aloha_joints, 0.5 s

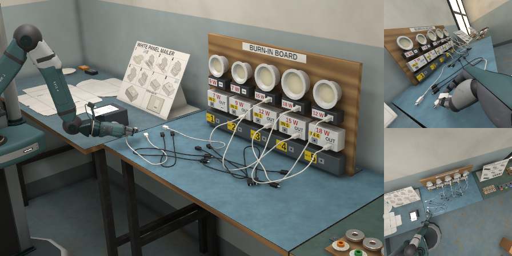R joints -54 31 137 -62 76, 346 461 46, -5 93 -37, 100 6 1, 4, tips 15 33 125, 16 59 125, 7 44 63. Torso joints 473. Base. Camera 1861 -665 802, -67 64 -38, 70 71 -5
[-0.949, 0.543, 2.395, -1.074, 1.333, 0.04, 0.015, 0.033, 0.125, 0.016, 0.059, 0.125, 0.007, 0.044, 0.063, 0.473, 0.000, 0.000, 0.000]

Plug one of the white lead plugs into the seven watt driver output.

[-0.944, 0.490, 2.419, -1.043, 1.332, 0.00, 0.015, 0.041, 0.122, 0.017, 0.051, 0.123, 0.007, 0.045, 0.064, 0.473, 0.000, 0.000, 0.000]
